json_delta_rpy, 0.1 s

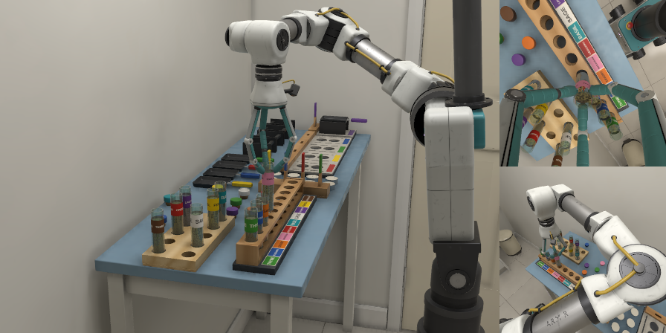R 430 -59 1033, 0 0 -100, -44 90 0, 21, tips 0 -17 198, 15 9 199, -15 9 199. Base. Camera 96 1334 1467, 25 -92 -29, -97 -26 0

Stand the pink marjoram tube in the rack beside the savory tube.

{"arm": {"position": {"x": 0.4, "y": -0.5, "z": -4.7}, "grip": 0.04}}
